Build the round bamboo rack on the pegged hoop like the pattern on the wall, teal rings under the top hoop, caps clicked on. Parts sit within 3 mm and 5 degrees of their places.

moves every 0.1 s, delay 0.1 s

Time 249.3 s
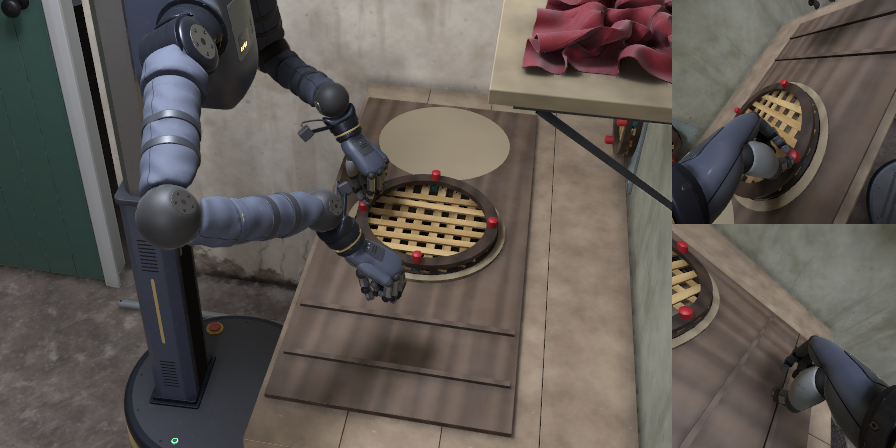C539 R523792548500600500598500481014t515526624i515567626m506543574r490540566l479539560e442710504 L516803636500600500425500566000t515462625i516443626m506456574r490460566l479461560e461765724

L500491500t500500499
Lt500502500
hold
hold
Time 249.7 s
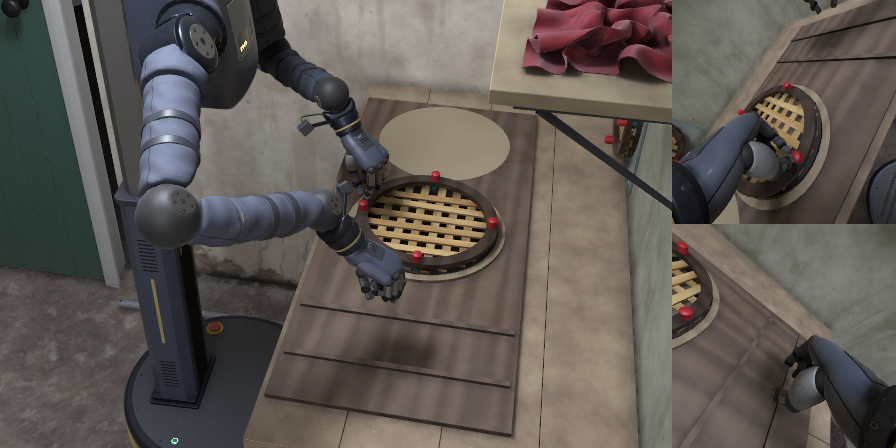C539 R523791548500600500598500481014t515526624i515567626m506543574r490540566l479539560e442710504 L516800636500600500425500566000t515462624i516444626m506456574r490460566l479461560e462764724

L500502500
L500504500
L500507499
L500509499
L500511500
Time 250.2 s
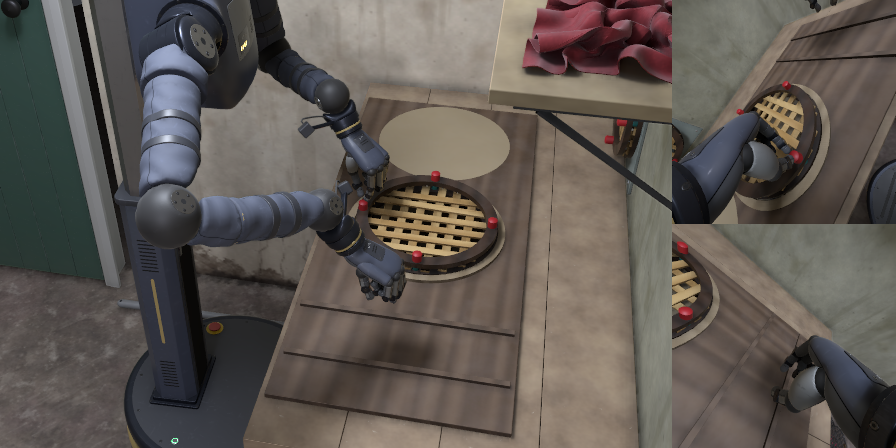C539 R523791548500600500598500481014t515526624i515567626m506543574r490540566l479539560e442710504 L516802636500600500425500566000t515462624i516444626m506456574r490460566l479461560e462765724

L500510500
L499511501t500500501
L499514502
L500518502
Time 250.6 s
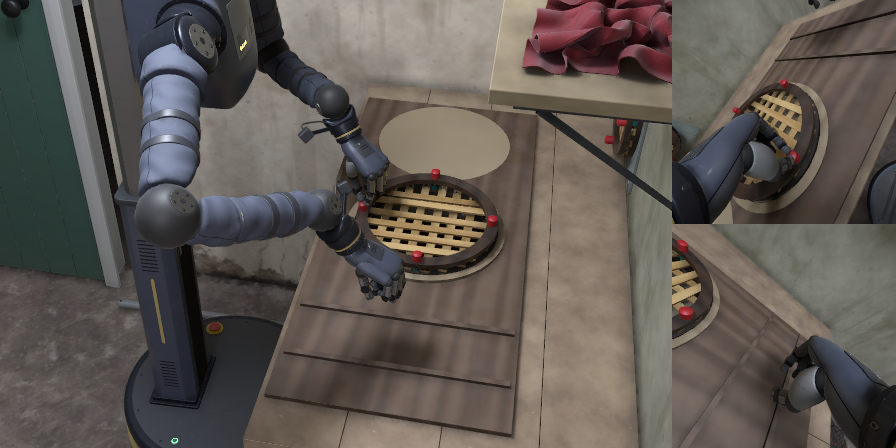C539 R522791548500600500598500481014t515526624i515567626m506543574r490540566l479539560e442710504 L516804636501600499425501566000t515463624i516444626m506456574r490460566l479461560e461764724

L500521502
L500522502t501498500
L500523503
L500523503
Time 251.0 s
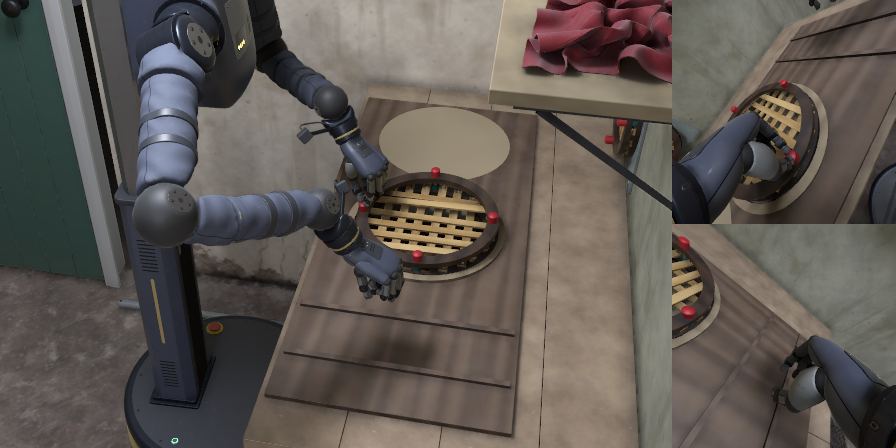C539 R522791548501600500598499481014t515526624i515567626m506543574r490540566l479539560e442710504 L516804636501600498425502566000t514463624i516444626m506456574r490460566l479461560e461765724

hold
L500520503i500501499
L500516503
L501510503
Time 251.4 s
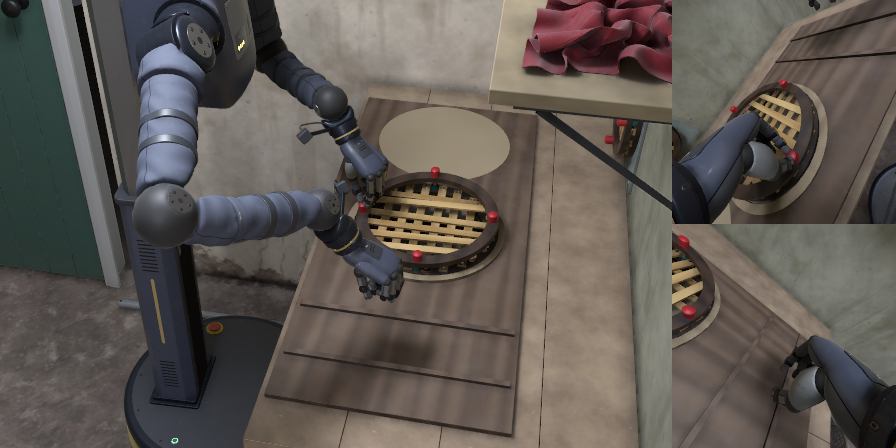C539 R522791548501600500598499481014t515526624i515567626m506543574r490540566l479539560e442710504 L516804635501600498425502566000t514462624i516443625m506456574r490460566l479461560e461765724

L501503503t501497499i500504499
L501497502t501494498i501508498m500500498r500500498l500500498
L501492501m500500497r500500497l500500497
L500490501m500500497
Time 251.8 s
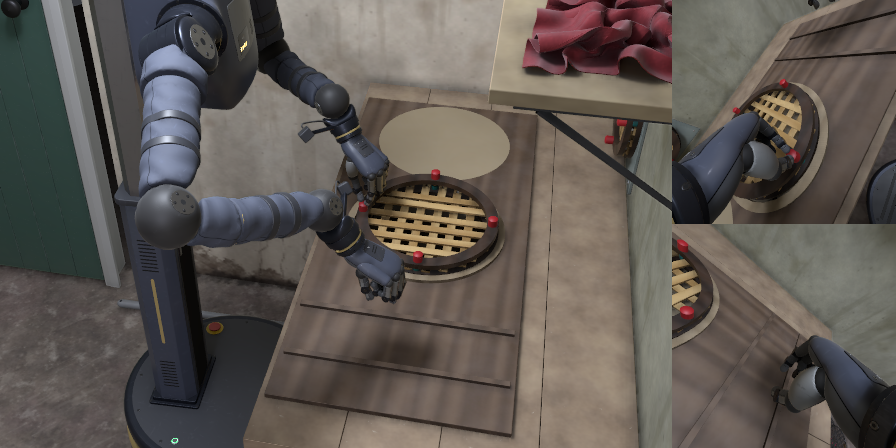C539 R523792548500600500598500481014t515526624i515567626m506543574r490540566l479539560e442710504 L516803636500600500425500566000t515460623i516446625m506456573r490460565l479461559e462765723

L500491500t501495498i501505498m500500497r500500497l501500497
L500495500t500503501i500497501m500500502r500500502l500500502
Lr500500502l500500502
Li499497501m500500502l500500502
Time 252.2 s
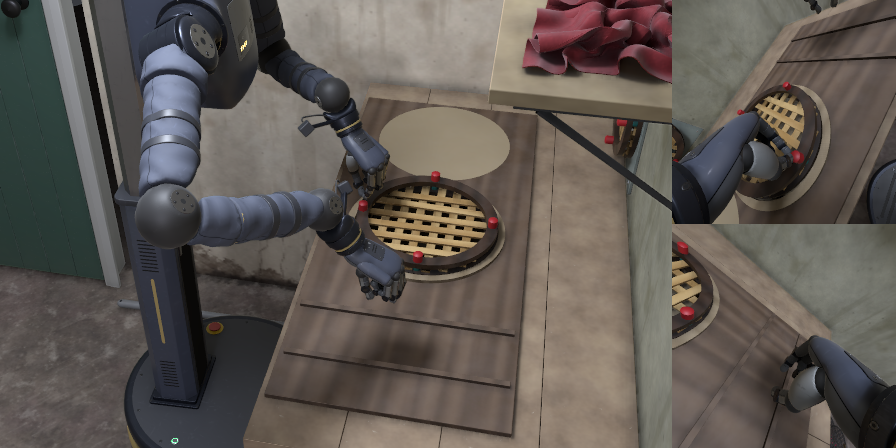C539 R523791548500600500598500481014t515526624i515567626m506543574r490540566l479539560e442710504 L516800636500600500425500566000t515459623i517447624m506456571r490460563l479461557e462765723

Lm500500502r500500502l500500501
Lm500500501
L500502500
L500504500
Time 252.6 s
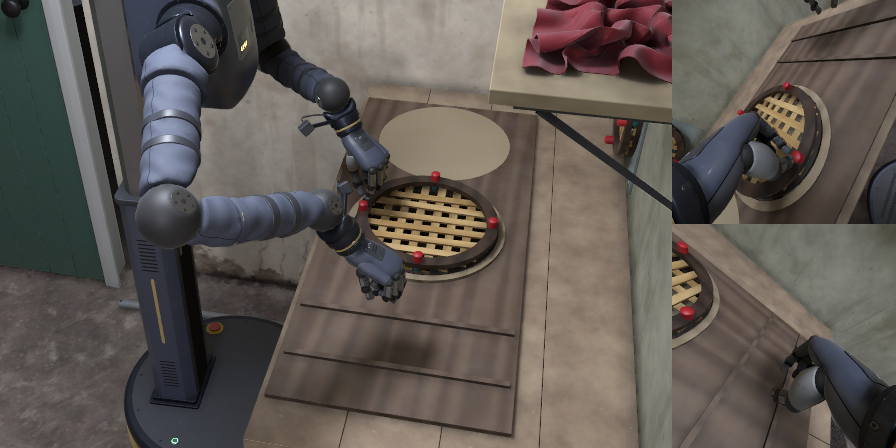C539 R523791548500600500598500481014t515526624i515567626m506543574r490540566l479539560e442710504 L516800636500600500425500566000t515462624i516444625m506456574r490460566l478461559e462765723

L500508499
L499511499
L499512500
L499511500
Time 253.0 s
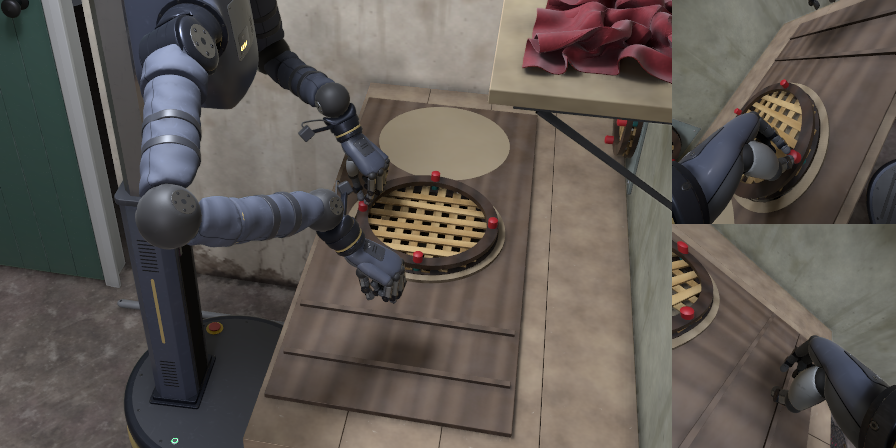C539 R523791548500600500598500481014t515526624i515567626m506543574r490540566l479539560e442710504 L516804636500600499425500566000t515462624i516444625m506456574r490460566l478461559e461765723

L499513501e500499502
L499517502
L499521502
L499524503
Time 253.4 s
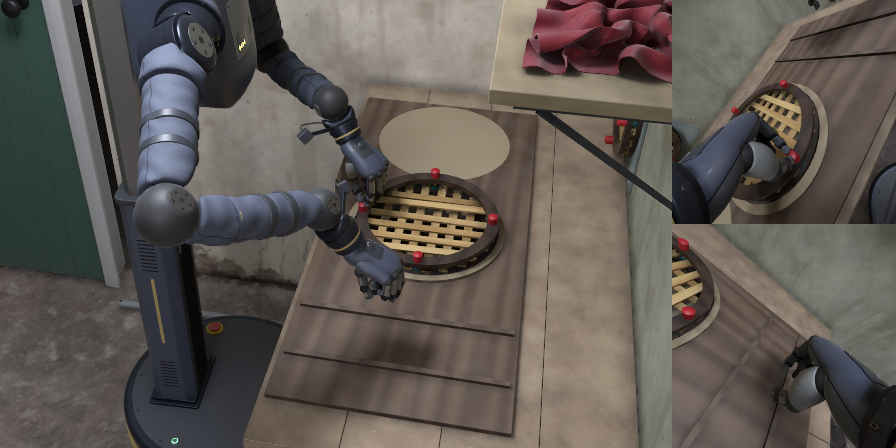C539 R522791548501600500598499481014t515526624i515567626m506543574r490540566l479539560e442710504 L516804635501600498425502566000t514463624i516445625m506456574r490460566l478461559e461764724

L499525503
L499526503t502498501
hold
Lt503497501
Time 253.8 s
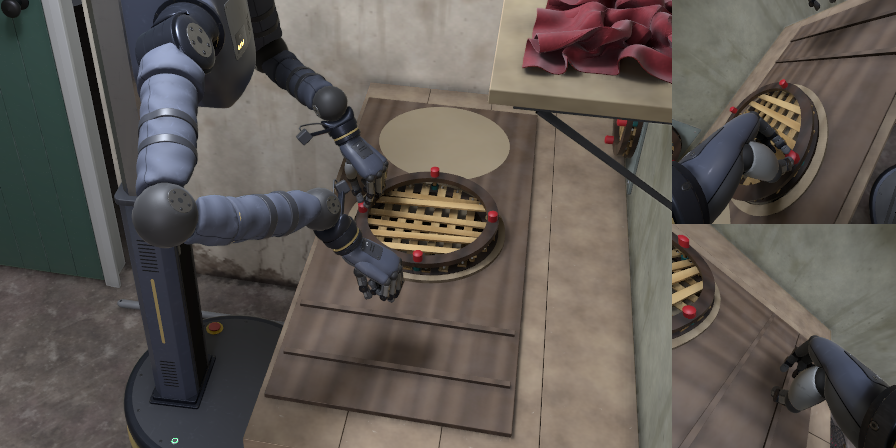C539 R522791548501600500598499481014t515526624i515567626m506543574r490540566l479539560e442710504 L516805635502600498425503566000t513464624i516445625m506456574r490460566l478461559e461764724

L500523504
L500519504i500500501
L501512503t504497501
L501505503t504497500
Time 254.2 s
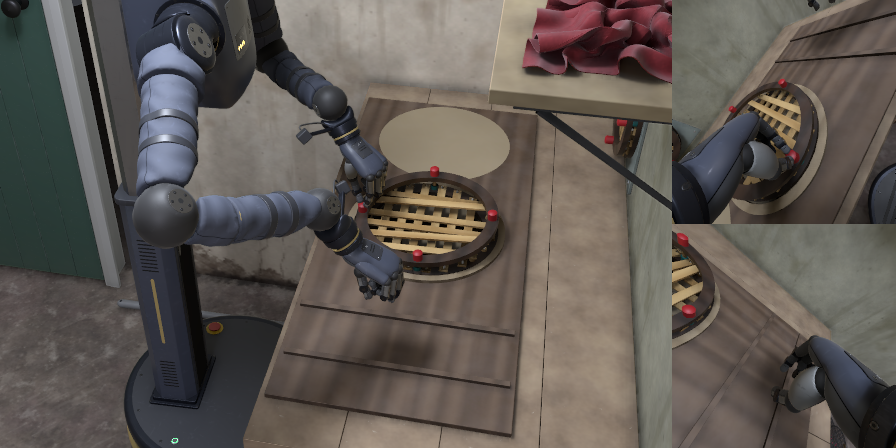C539 R522791548501600500598500481014t515526624i515567626m506543574r490540566l479539560e442710504 L515804635501600498425502566000t514463625i516444626m506456574r490460566l478461559e461765724

L501498502
L501492501
L501489500
L500490500t500499499
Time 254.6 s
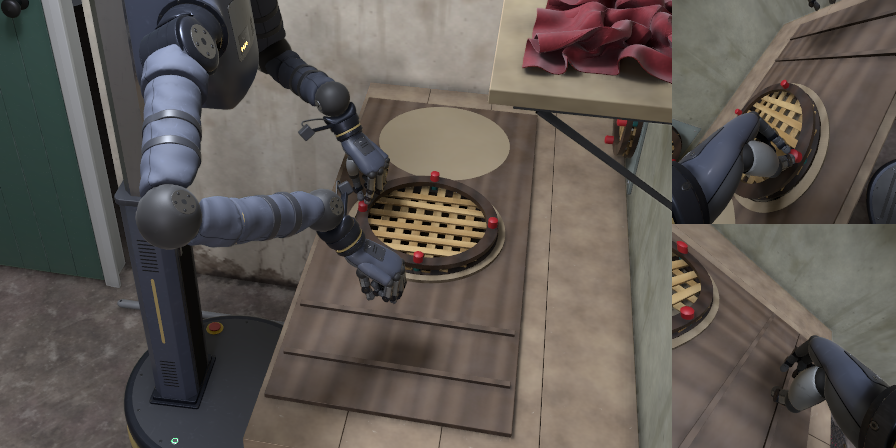C539 R523791548500600500598500481014t515526624i515567626m506543574r490540566l479539560e442710504 L516801636500600500425500566000t517460625i516444626m506456574r490460566l478461559e462765723

Lt498501500
Lt498502500i500500499
L500500500t498502500
hold
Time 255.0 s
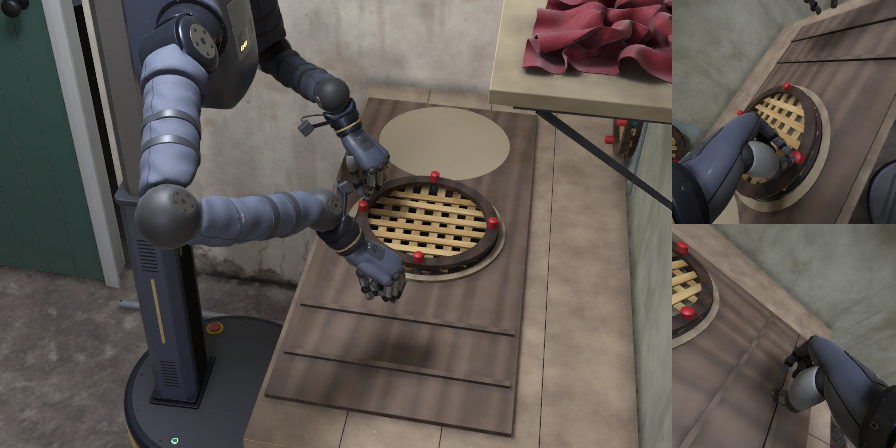C539 R523791548500600500598500481014t515526624i515567626m506543574r490540566l479539560e442710504 L516800636500600500425500566000t516461624i516445625m506456574r490460566l478461559e463765723

hold
L500502500
L500505500
L499508499
L499511499
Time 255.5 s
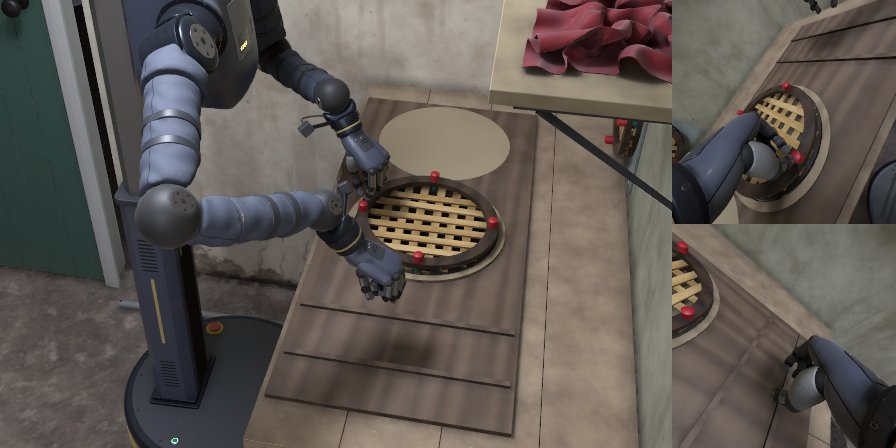C539 R523791548500600500598500481014t515526624i515567626m506543574r490540566l479539560e442710504 L516801636500600500425500566000t515462624i516444625m506456574r490460566l478461559e462765723

L499512500
L499511501
L499513501
L499517502i500500501
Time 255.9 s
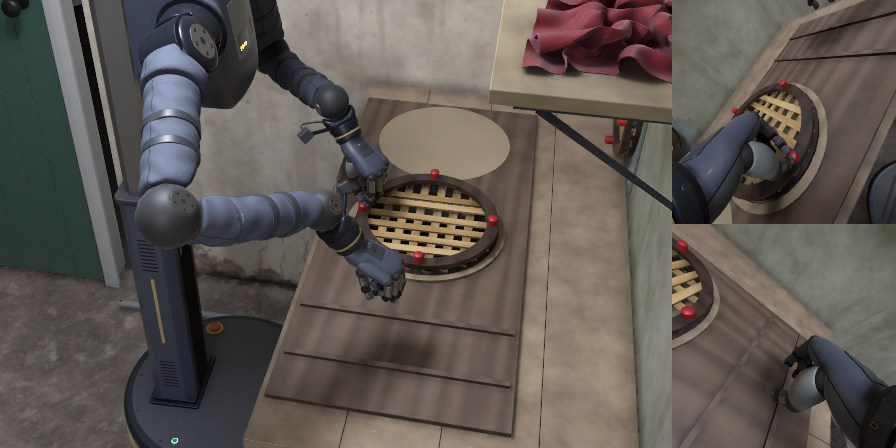C539 R523791548500600500598500481014t515526624i515567626m506543574r490540566l479539560e442710504 L516804635500600499425501566000t514462624i516445625m506456574r490460566l478461559e461765723

L499521502
L499524503i500499501
L499526504t502498500
L499527504t502497500
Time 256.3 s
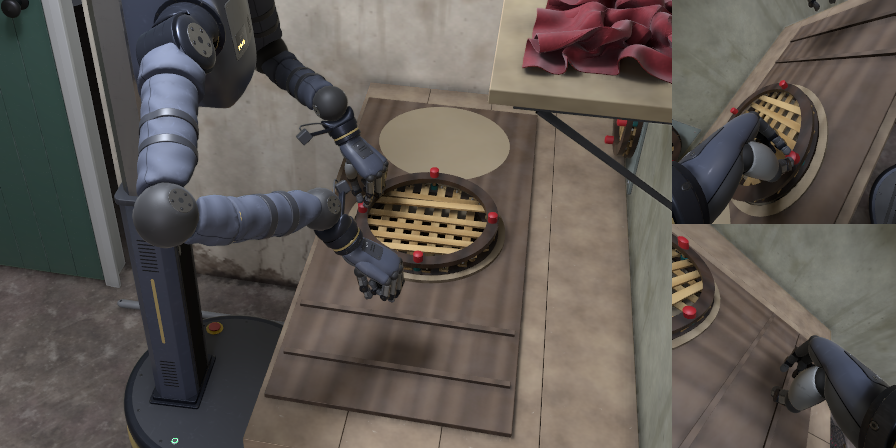C539 R522791548501600500598499481014t515526624i515567626m506543574r490540566l479539560e442710504 L516804635502600498425503566000t513464624i516446625m506456574r490460566l478461559e461765723

Lt503496500
Li499497501
L499523504t503495500
L500519504t504495500
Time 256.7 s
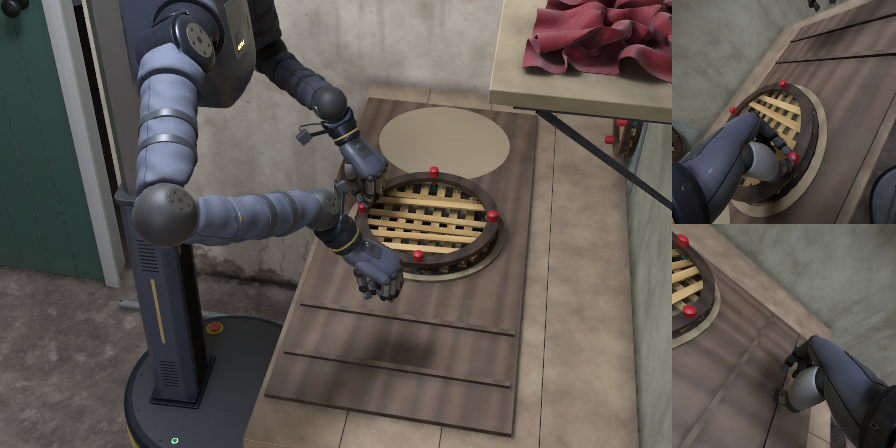C539 R522791548501600500598499481014t515526624i515567626m506543574r490540566l479539560e442710504 L515805635502600498425503566000t513464624i516446625m506456574r490460566l478461559e461765723

L500512504t504495500i500497501
L500505503
L501499502t504496500
L501493501
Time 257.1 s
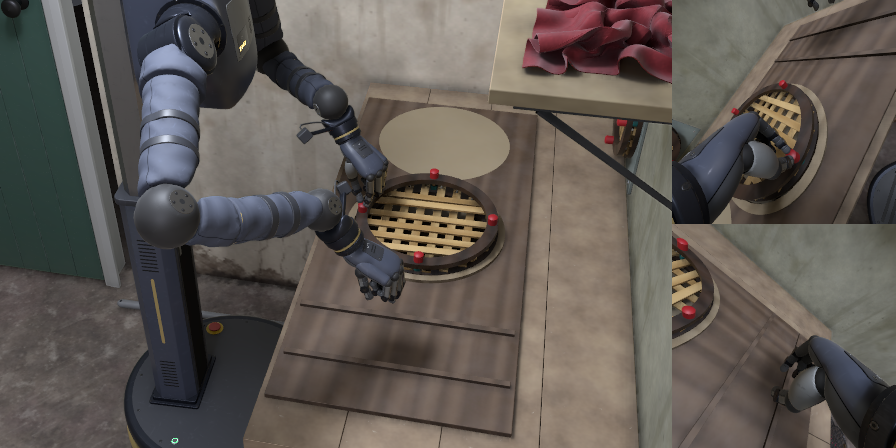C539 R523792548500600500598500481014t515526624i515567626m506543574r490540566l479539560e442710504 L515804635500600499425501566000t515462625i516443626m506456574r490460566l478461559e461765723

L501490500i499500500
L500490500t500499499
L500494500t498502499i500502499
Lt497503500
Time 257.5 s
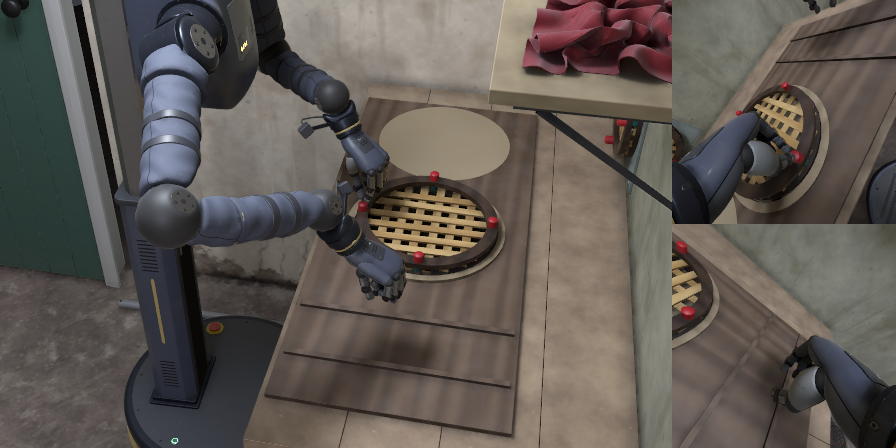C539 R523791548500600500598500481014t515526624i515567626m506543574r490540566l479539560e442710504 L516800635500600500425500566000t518459624i516443626m506456574r490460566l478461559e462765723

hold
hold
L502501502500498500500
L505501504500495500500
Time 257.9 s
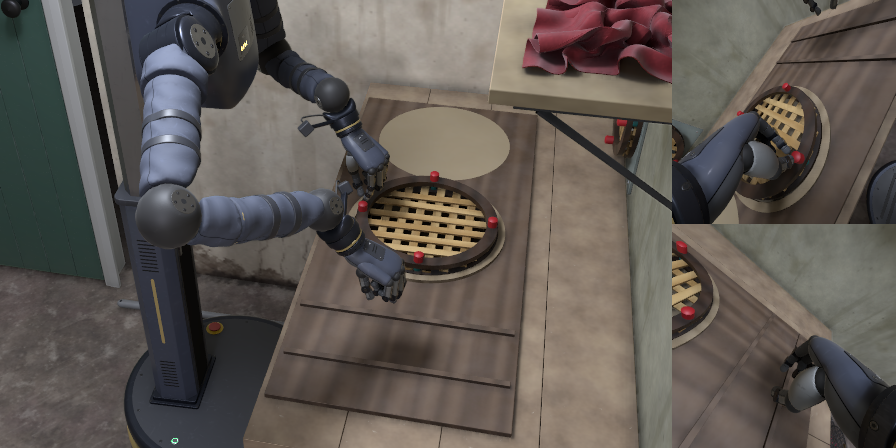C539 R523791548500600500598500481014t515526624i515567626m506543574r490540566l479539560e442710504 L516800636500600500424500565000t515462624i516444625m506456574r490460566l478461559e462765723

L510502507500492500500
L514502511500488500500
L518503514501485500500
L520504515501484500500e498502495
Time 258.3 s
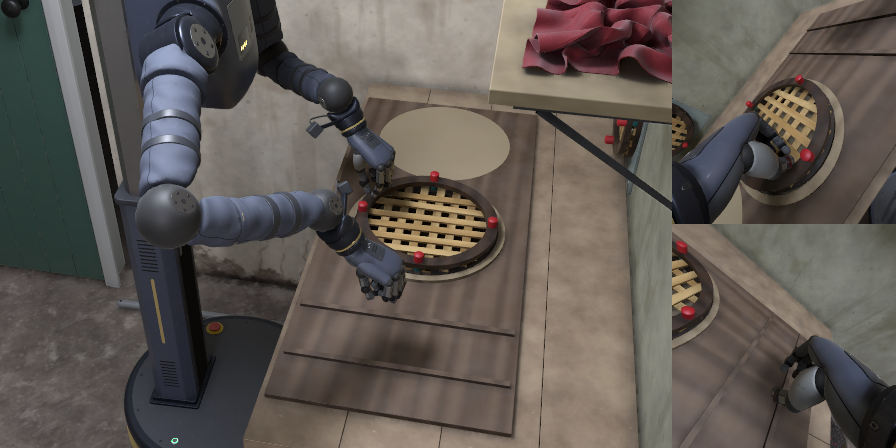C539 R523791548500600500598500481014t515526624i515567626m506543574r490540566l479539560e442710504 L522801640500600500414500551000t515462624i516444625m506456574r490460566l478461559e460766721

L521504515500483500500
L521503515500483499500
L519504514500484499500
L517506512500486500500
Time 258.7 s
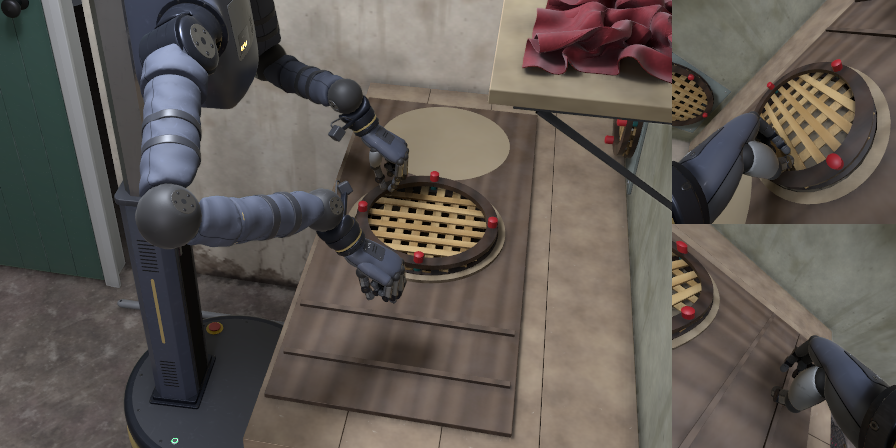C539 R523791548500600500598500481014t515526624i515567626m506543574r490540566l479539560e442710504 L530802646500600500405500531000t515462624i516444625m506456574r490460566l478461559e459766719

L513509509500490500500
L509510506500494500500
L505510504501497500500
L503510503
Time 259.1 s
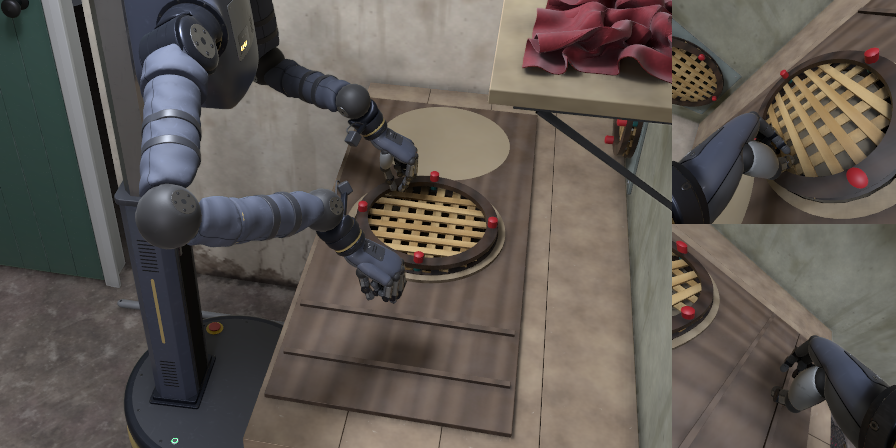C539 R523791548500600500598500481014t515526624i515567626m506543574r490540566l479539560e442710504 L535806650499600500402499518000t515462624i516444625m506456574r490460566l478461559e459767715

L501507501
L500505501
hold
hold
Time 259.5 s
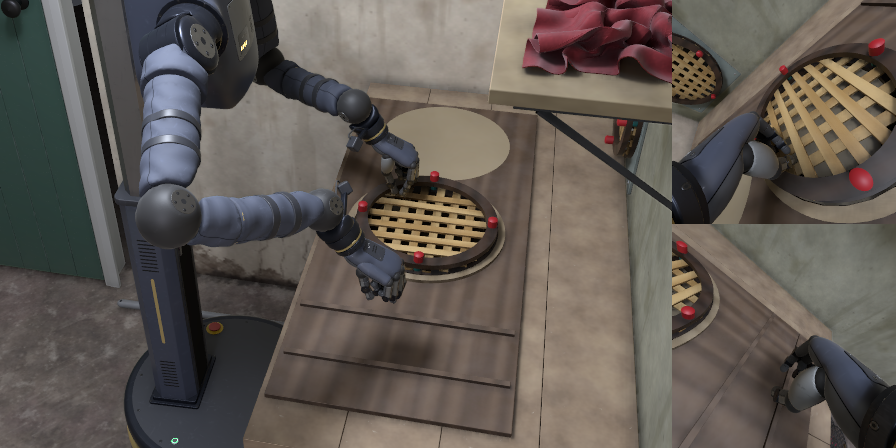C539 R523791548500600500598500481014t515526624i515567626m506543574r490540566l479539560e442710504 L535809650500600501402500518000t515462624i516444625m506456574r490460566l478461559e459767715

hold
L500502500
L500505500
L500507500
L500507500
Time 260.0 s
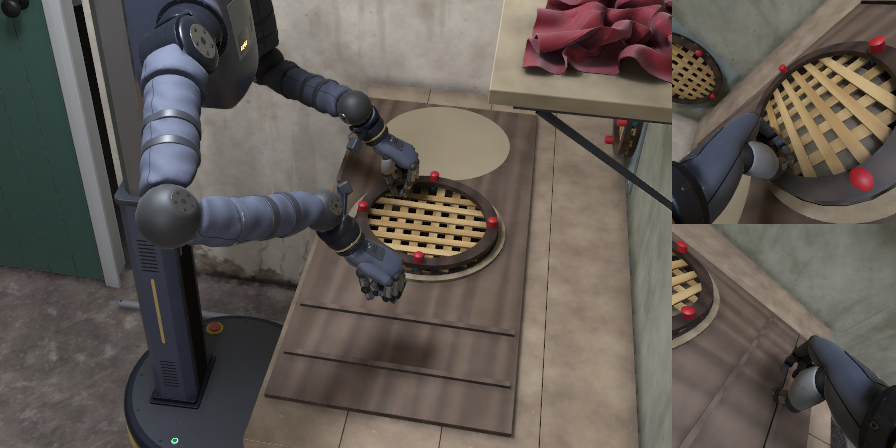C539 R523791548500600500598500481014t515526624i515567626m506543574r490540566l479539560e442710504 L535810650500600501402500518000t515462624i516444625m506456574r490460566l478461559e458767715

L499506500
L499504499
L499502498
L499501498
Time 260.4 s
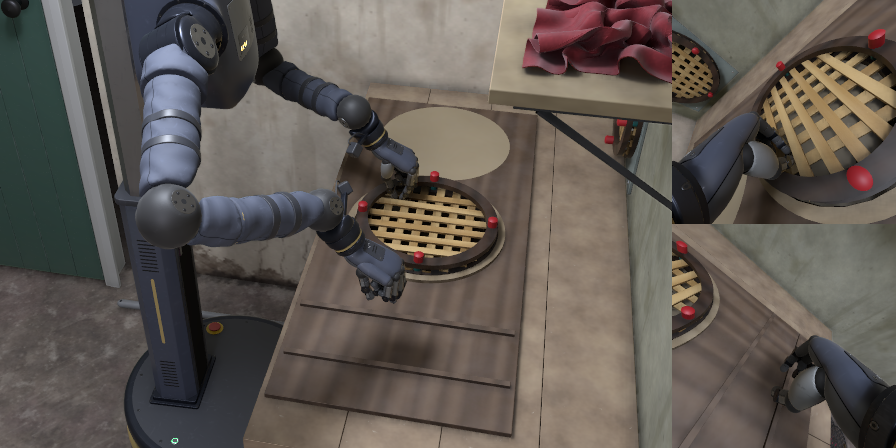C539 R523791548500600500598500481014t515526624i515567626m506543574r490540566l479539560e442710504 L535812650500600501402500518000t515462624i516444625m506456574r490460566l478461559e458768715

L499500498
L500500498
L500500498
hold
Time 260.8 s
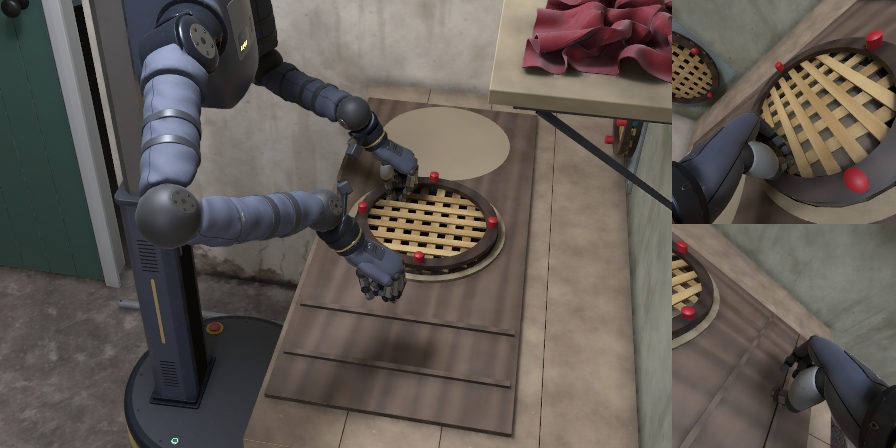C539 R523791548500600500598500481014t515526624i515567626m506543574r490540566l479539560e442710504 L535812649500600501402500518000t515462624i516444625m506456574r490460566l478461559e458768714

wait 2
L500500501
L500499502
L500497502
L501494502
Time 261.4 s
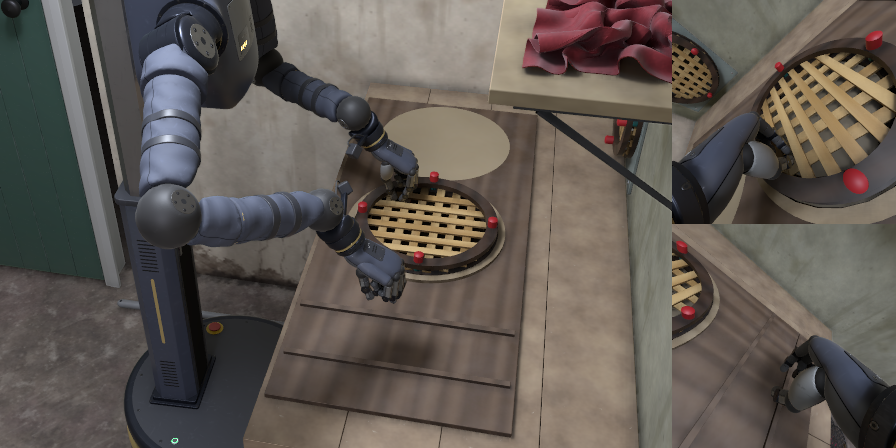C539 R523792548500600500598500481014t515526624i515567626m506543574r490540566l479539560e442710504 L535812649500600501402500518000t515462624i516444625m506456574r490460566l478461559e458768715

L501489502
L500485501
L500484500
L499483500
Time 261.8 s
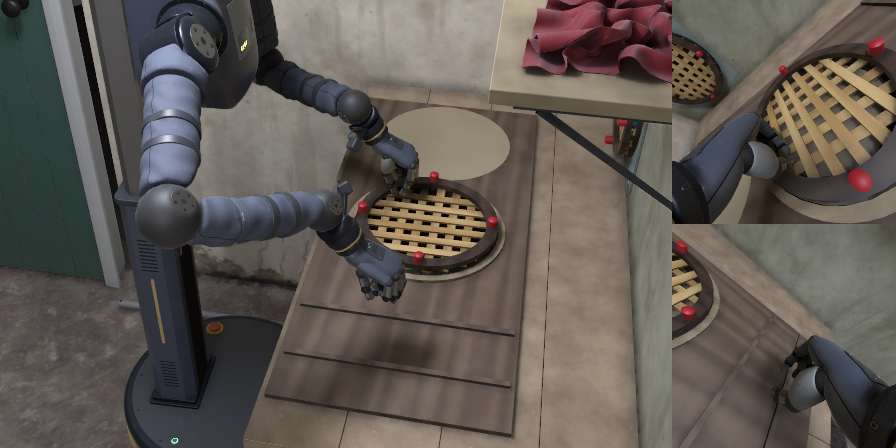C539 R523791548500600500598500481014t515526624i515567626m506543574r490540566l479539560e442710504 L535807650500600500402500518000t515462624i516444625m506456574r490460566l478461559e459767715

L496484497e503500501
L490486493
L479491485
L468495477500501500500
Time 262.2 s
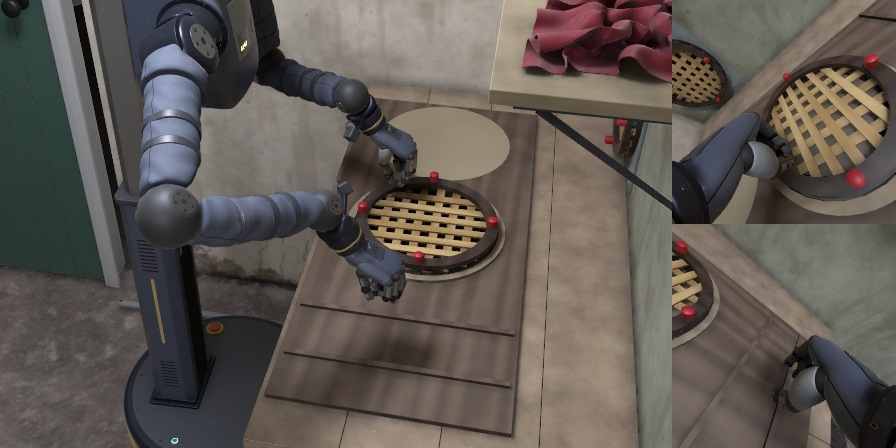C539 R523792548500600500598500481014t515526624i515567626m506543574r490540566l479539560e442710504 L532800648500600501402500518000t515462624i516444625m506456574r490460566l478461559e458768713

L463498474
L465501475
L475506482e493501496
L486510490e506499506
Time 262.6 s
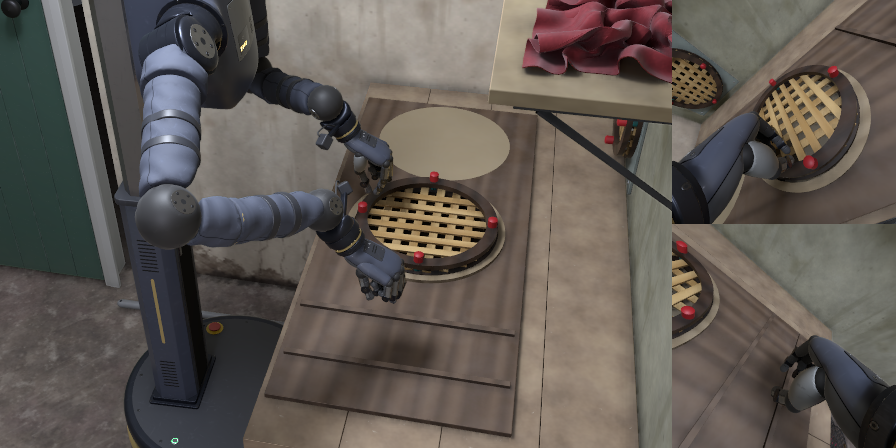C539 R523791548500600500598500481014t515526624i515567626m506543574r490540566l479539560e442710504 L517800637500600500402500519000t515462624i516444625m506456574r490460566l478461559e451769708

L495513497e506499507
L498513500499501501500
L499512500
L498514501
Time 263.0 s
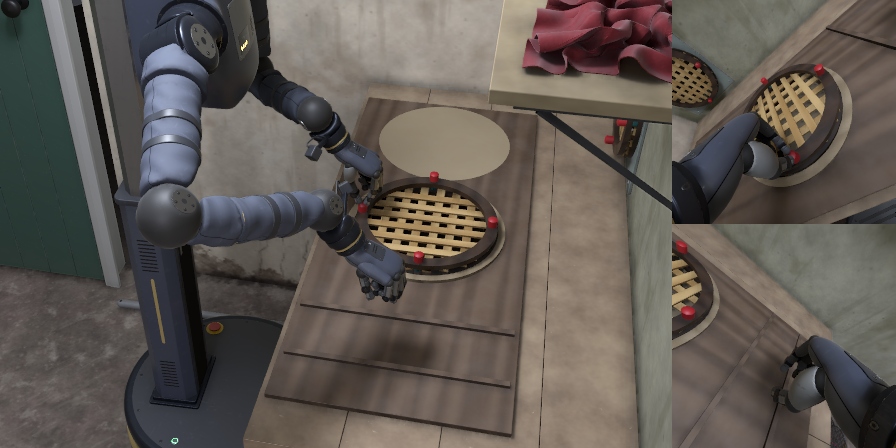C539 R523791548500600500598500481014t515526624i515567626m506543574r490540566l479539560e442710504 L515804635500600499402501519000t514462624i516444625m506456574r490460566l478461559e452769710

L499516501t501500500
L500516502501500501500
Lt502499500
Lt503499500
